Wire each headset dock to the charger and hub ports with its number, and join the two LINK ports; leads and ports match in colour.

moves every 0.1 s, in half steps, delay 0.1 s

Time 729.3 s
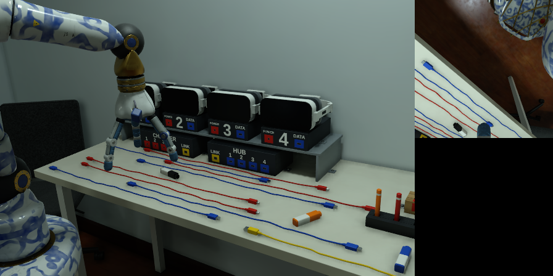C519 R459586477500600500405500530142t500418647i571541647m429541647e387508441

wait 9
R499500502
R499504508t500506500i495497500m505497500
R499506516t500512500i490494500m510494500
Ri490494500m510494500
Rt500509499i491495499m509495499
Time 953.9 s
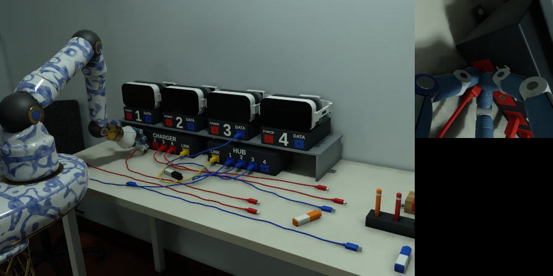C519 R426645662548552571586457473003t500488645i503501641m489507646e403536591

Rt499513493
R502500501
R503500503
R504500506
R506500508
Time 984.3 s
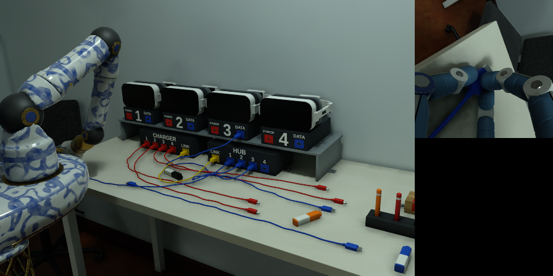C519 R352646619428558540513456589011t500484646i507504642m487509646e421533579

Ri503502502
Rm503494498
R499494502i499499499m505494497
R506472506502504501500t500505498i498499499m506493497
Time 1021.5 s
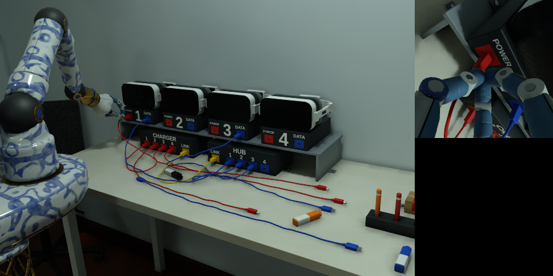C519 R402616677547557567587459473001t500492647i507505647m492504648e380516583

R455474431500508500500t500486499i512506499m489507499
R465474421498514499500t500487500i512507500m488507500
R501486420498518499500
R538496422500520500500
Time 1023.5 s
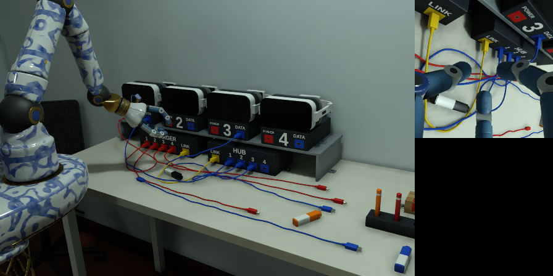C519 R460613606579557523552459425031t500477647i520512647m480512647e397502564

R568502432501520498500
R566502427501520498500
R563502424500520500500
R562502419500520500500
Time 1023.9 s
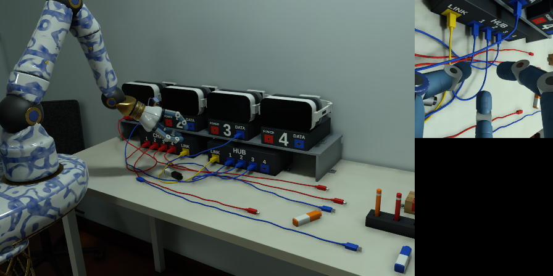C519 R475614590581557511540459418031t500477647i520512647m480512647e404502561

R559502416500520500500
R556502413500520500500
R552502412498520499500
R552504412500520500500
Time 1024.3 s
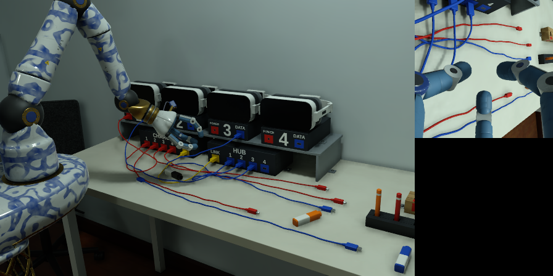C519 R488615571582557499527459413031t500477647i520512647m480512647e411503556

R550508411500520500500
R548514410500520500500
R544524411500520500500
R541536414500520500500
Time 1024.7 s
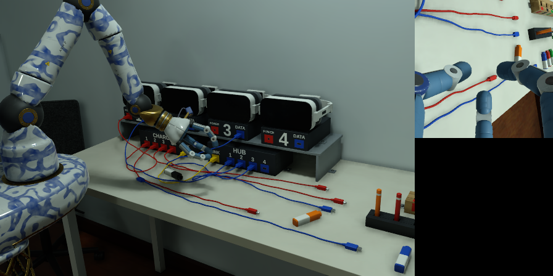C519 R499617551581557487514459410031t500477647i520512647m480512647e419506553

R534550423498518499500
R529564430498518499500
R526574441500520500500
R524574453500518500500
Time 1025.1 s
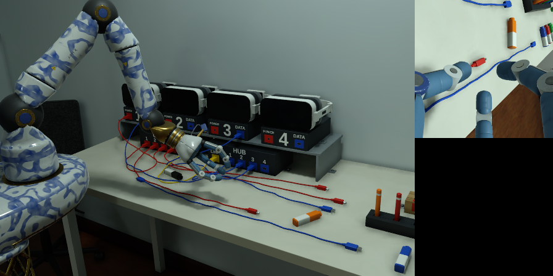C519 R506629534578557475501459409031t500477647i520512647m480512647e433518553

R512546475500510500500
R503516490
R498500499
R499498502500500500500
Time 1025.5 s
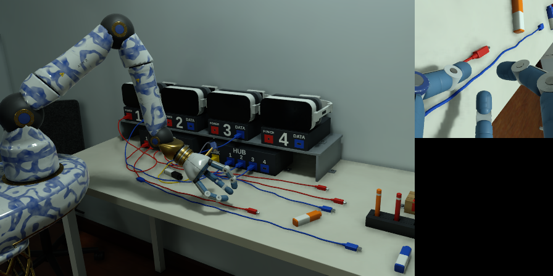C519 R509638529576557470495459409031t500477647i520512647m480512647e437524554

hold
R503502499
R511522493500504500500
R519540487500506500500
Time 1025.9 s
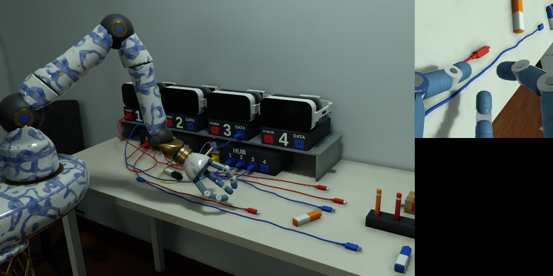C519 R509638529576557469494459409031t500477647i520512647m480512647e438526554

R516530490500504500500
hold
hold
R500500500
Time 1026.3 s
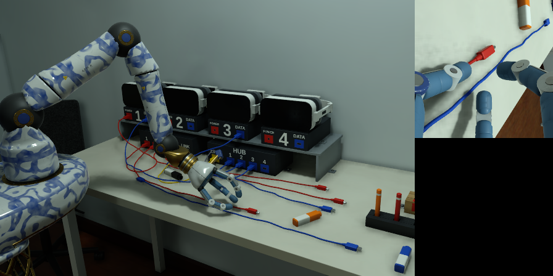C519 R512643527576557467492459409031t500477647i520512647m480512647e441530554

R504500499500502500500
R523500495500506500500
R542502488500510500500
R550506483500512500500
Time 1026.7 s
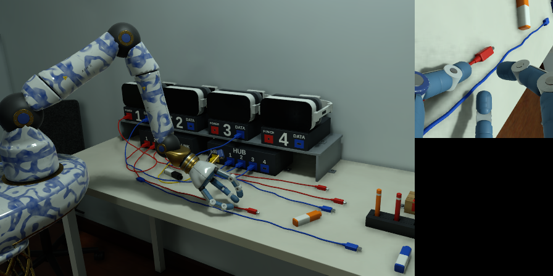C519 R515643526575557465489459410031t500477647i520512647m480512647e441532555

R547510484502512501500
R535514488502508501500
R522516490
R508512494
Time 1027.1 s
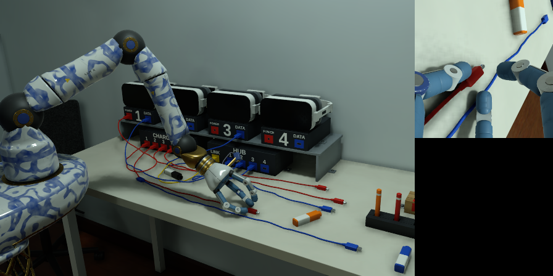C519 R524646523571558460483459410031t500477647i520512647m480512647e444537555

R503504499
hold
Rm500499500
hold
R500504500
R500506500
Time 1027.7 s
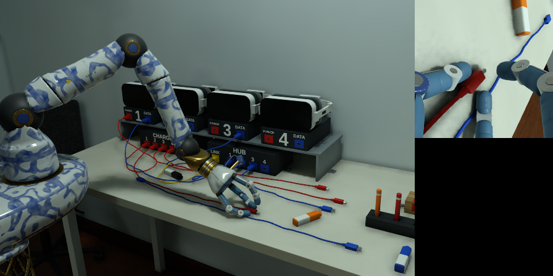C519 R525647523572557461483459410031t500477647i520512647m480512647e445538554

R500500500
Rt500499500
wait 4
R500504500t500502500i498499500m501498500
R500508500t500507500i494496500m506496500
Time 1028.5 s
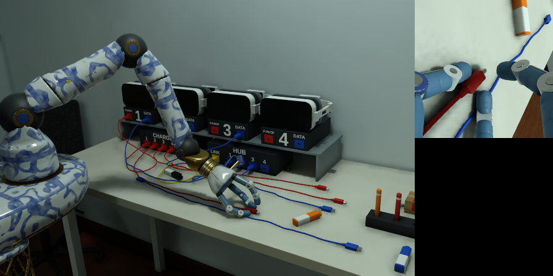C519 R524647523572557461483459410031t500477647i520512647m480512647e445538554

R500510500t500509500i492495500m507495500
R501510498t500504499i494496498m505495498
R501508498t500508496i487493493m512491493
Rt500513493i482490489m518487489
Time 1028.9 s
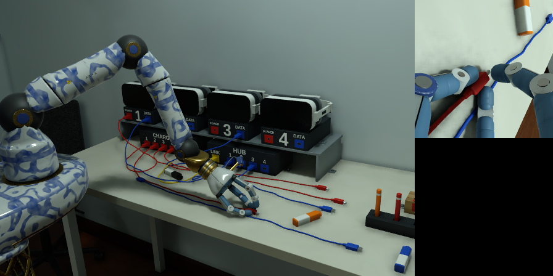C519 R524649523572557461483459410014t500486645i513507646m488510646e445539554

Rt500513494i484491490m517488490
Ri490494494m514488491
Ri492495495
hold
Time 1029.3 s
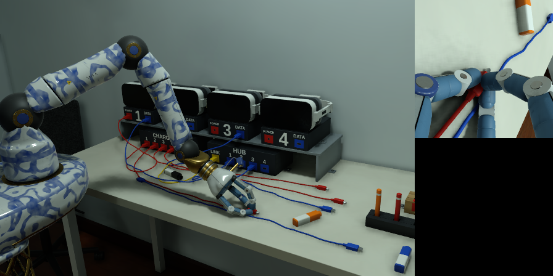C519 R524649522572557461483459410004t500488644i504503641m491509645e445539554

hold
R495470503
R483438507
R455428517t500510495i495497497m513489491
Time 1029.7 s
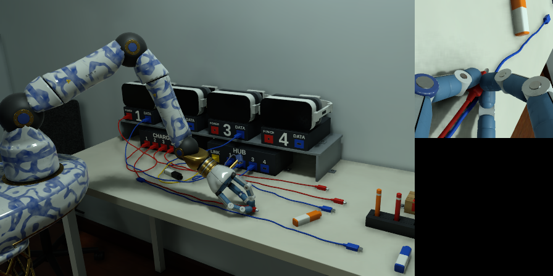C519 R523643523572557461483459410003t500488644i503502640m491509645e442533554

R430436528t500508496i496498498m511490492
R415452535t500510495i495497497m513489491
R408466537t500511495i493496496m514488490
R407474541t500511494
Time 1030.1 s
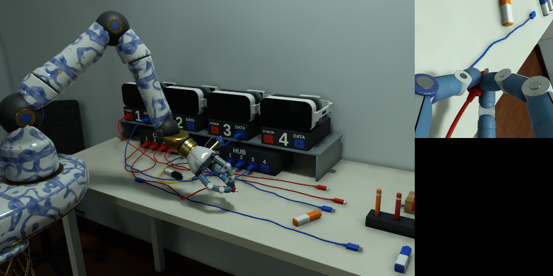C519 R505632530572558461483460410003t500488645i503502640m491509645e431519558

R405478547
R409482554
R413486560
R417490568498500499500
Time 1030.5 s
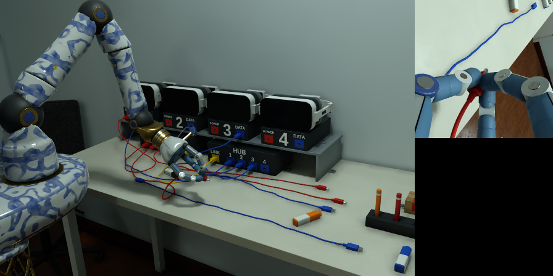C519 R486627542572558461483460410003t500489645i503502641m491509645e419513563

R420494573
R420498573
R419500568
R414498564
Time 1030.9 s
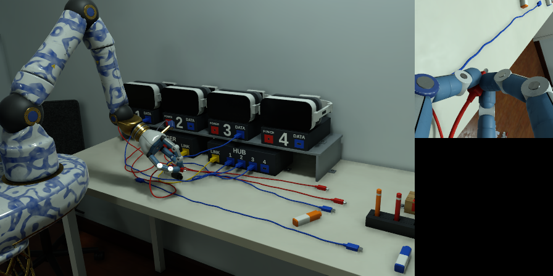C519 R468627557572557461484460410003t500489645i503502641m491509645e407511570

R411498561
R409498559
R410498557
R415500554499494502500
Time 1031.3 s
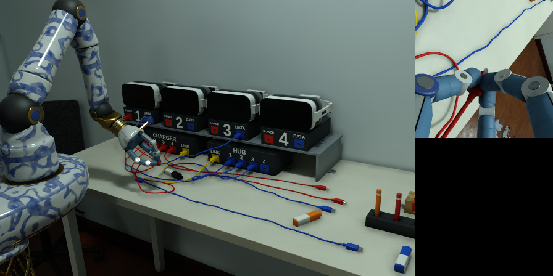C519 R448626570572557461483460410003t500489645i503502641m491509645e397511575

R424500553498486499500
R439498552498478499500
R453498554500470500500t500509496i495497497m512489492
R462498557501464498500t500507496i497498498m510490493
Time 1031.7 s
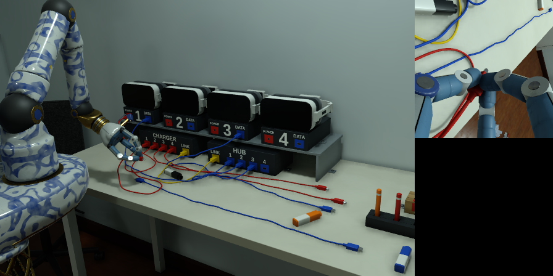C519 R434626582578557473498459409003t500489645i503502641m491509645e388511578

R472496560501462498500t500507497i498499499m509491494
R483494564498462499500
R491492566501464498500t500508496i497498498m510490493
R501492568501464498500t500507496i498499499m509491494
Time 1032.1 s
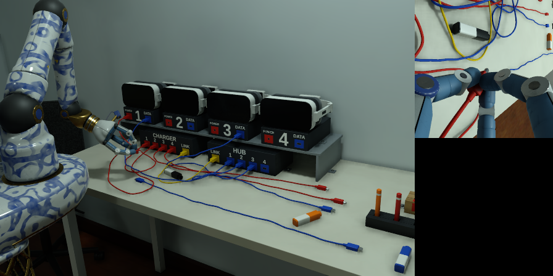C519 R430624596583555495523458412003t500488645i503502641m491509645e383511579

R511492564501462498500t500509495i496498497m511490492
R520490561501462498500t500510494i494497496m513489491e513494492
R523490560501462498500t500512494i493496495m514487490
R523490558503462499500
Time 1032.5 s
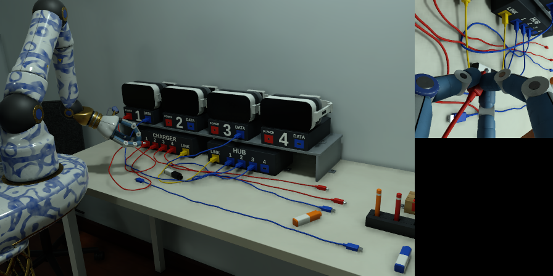C519 R433623611582554518546457422003t500488645i503502641m491509645e385510577

R522490556503462499500t500511494
R521490551501462498500
R522490549501462498500
R519490546502462501500
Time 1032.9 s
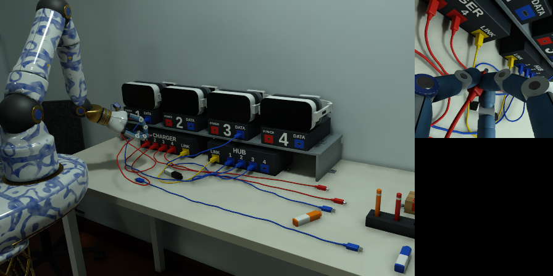C519 R437620624574553541565457437003t500488645i503502641m491509645e389508575

R517490544502462501500
R515492538503462499500
R515494538503462499500
R519498540503464499500
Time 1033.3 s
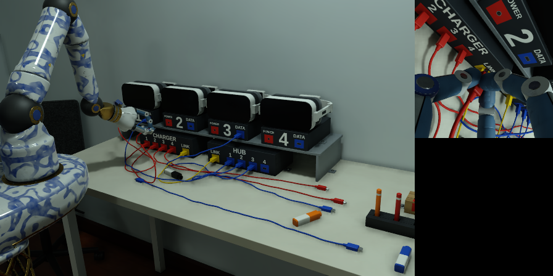C519 R440619634560552560580457458003t500488645i503502641m491509645e396508572

R526502544503466499500
R531508546502478501500
R532510544
R520508530
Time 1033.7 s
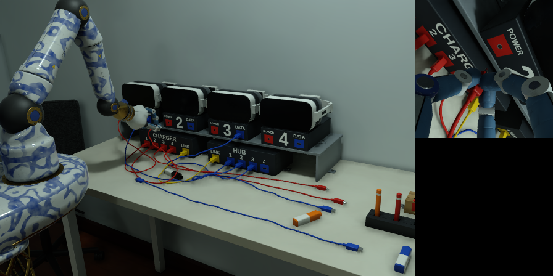C519 R445620644550551570585457470003t500488645i503502641m491509645e403511573

R508502509
R503498499t500509495i495497497m511489492
Rt500507497i498499499m509491494
hold
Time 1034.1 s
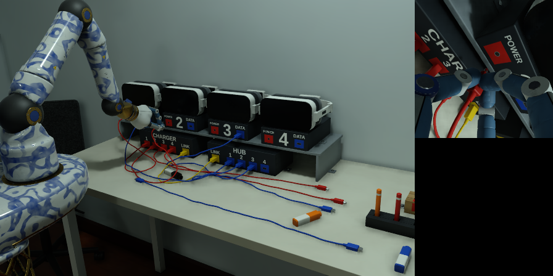C519 R446620645550551570585457470003t500488645i503502641m491509645e404512573

R501500503
R506500506
R509500511
R509498511
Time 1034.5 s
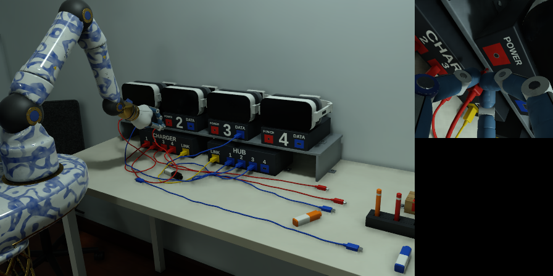C519 R448621646550551570585457470003t500488645i503502641m491509645e404513574

R509496511
R509498511
R510498514
R510498514
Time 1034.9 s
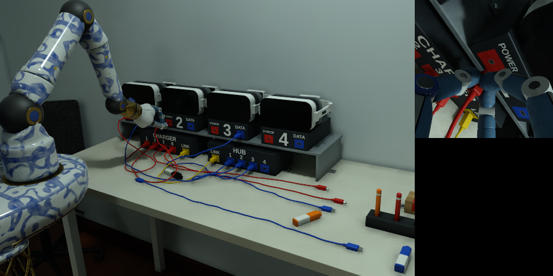C519 R449620649550551570585457470003t500488645i503502641m491509645e405513574

R509498511
R506500508
R504500506
R504498506
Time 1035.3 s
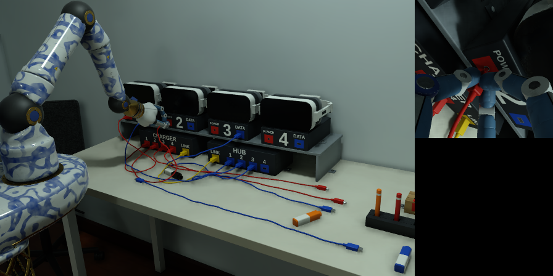C519 R451620651550551570585457470003t500488645i503502641m491509645e405514575

R506500506t500509495i497498498m509490493
R506502508t500510494i495498497m511489492
R505502510t500511494i494497496m513488491
R507504511t500511494i493496496m514487490
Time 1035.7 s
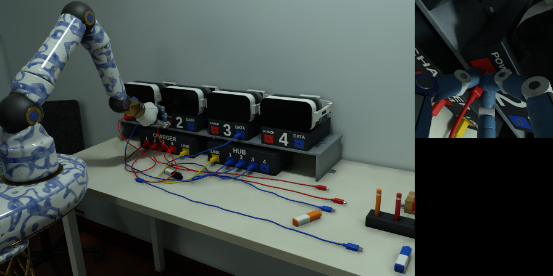C519 R451620652550551570585457470003t500489644i503502640m491509645e406514575

R507506511
Ri494496497
hold
hold
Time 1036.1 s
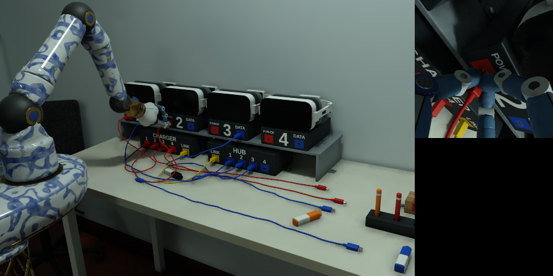C519 R451620652550551570585457470002t500489644i502502640m491509645e406515575

R503504505t500514493i492495495m517486488
R501506504t500516491i490494493m520485485
Ri489493492
R504506508
R507506511
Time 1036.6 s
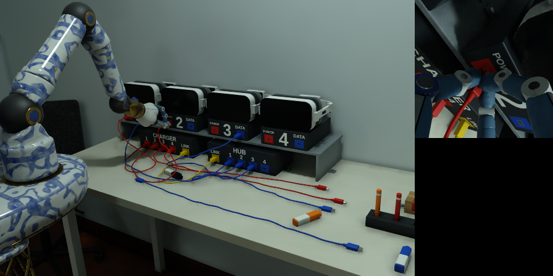C519 R451621652550551570585457470002t500489644i502502640m491509645e406515575

R508504513
hold
hold
R507506511
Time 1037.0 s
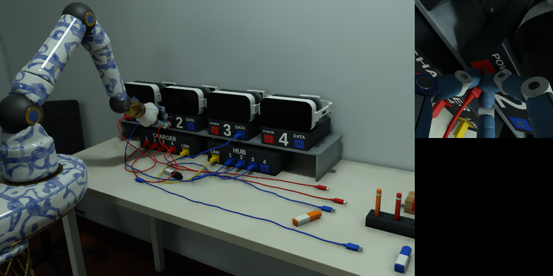C519 R452620652550551570585457470002t500489644i502502639m491509645e406515575

R509508511
Ri490493493m521485484
R506508513
hold
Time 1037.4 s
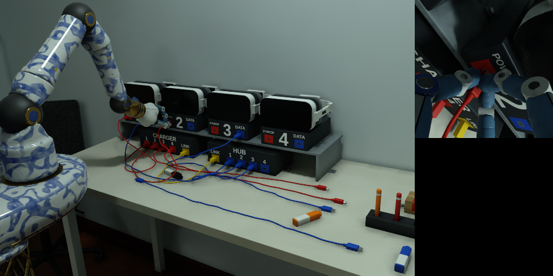C519 R452621652550551570585457470002t500489644i502502639m491509645e406515576

R506506515
R506506513
hold
R504506508
R501506504t500512494i492495495m516488489
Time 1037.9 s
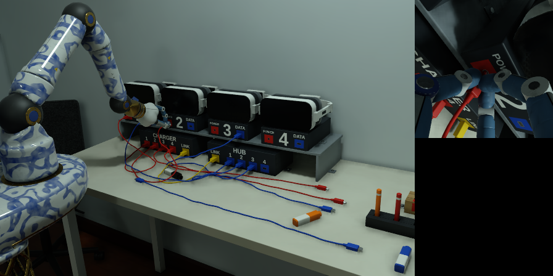C519 R452621652550551570585457470002t500489644i502502639m491509645e406515576

R501504503t500504498i497498498m506496497
Rt500499500i500500499m499500500
R503504505t500499500i501501500m499500500
Rt500498500i502501500m498500500
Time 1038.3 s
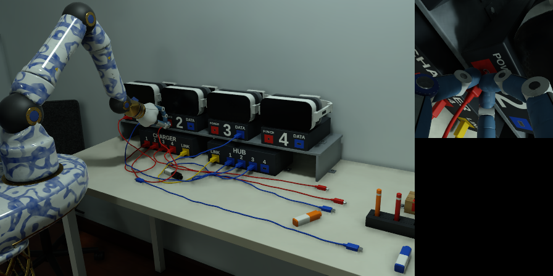C519 R451621652550551570585457470004t500488645i502502639m490510646e406515576

R501504503t500498500m498500500
hold
Ri501500500
Ri501500500
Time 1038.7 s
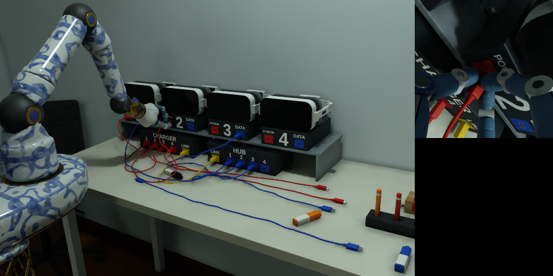C519 R452621653550551570585457470009t500485645i505503640m488511646e406515576

R499500497
R498500493t500498500i502501501m499501500
R494498487497500501500t500495501i509505504m495501500
R489496482495500503500t500494501i511506505m494501500
R486494479494500504500t500495501i511506505m495500501
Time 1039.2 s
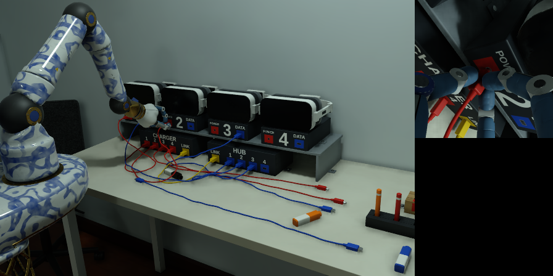C519 R451621651550553569586457471015t500482645i509506642m486511646e405514574

R486496479494500504500t500497501m497500501
R485496480495500503500t500498501i504502502m498500501
R487496481495500503500i503501501
R493496489497500503500i502501501
